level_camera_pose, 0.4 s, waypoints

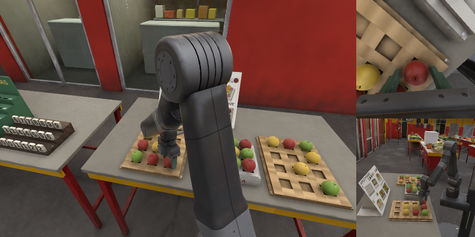R -39 604 502, 0 100 0, 55 0 -83, 67. Base. Camera 626, 0 59 81, 100 0 0
R490651375500600500555500417067 B500500500

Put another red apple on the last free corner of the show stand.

R490652375501600499556499417067
